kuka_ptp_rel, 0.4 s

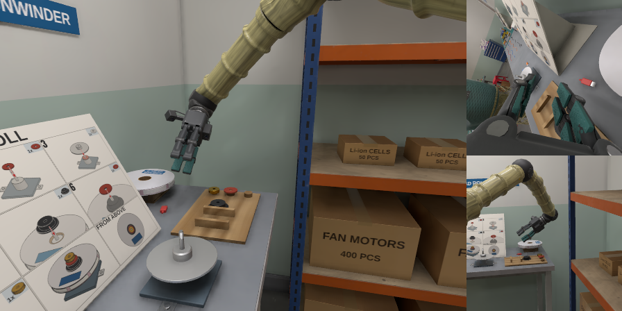R joints 116 13 7 65 30 -90 117, 835 -171 138, -46 70 -55, 50 -31 -81, 44. Torso joints 599. Base. Camera 275 220 347, 67 -69 -28, -72 -70 0

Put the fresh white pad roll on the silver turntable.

PTP_REL {A1 -3.86, A2 4.11, A3 0.43, A4 -5.08, A5 8.62, A6 1.42, A7 9.14}
GRIP(40.6)
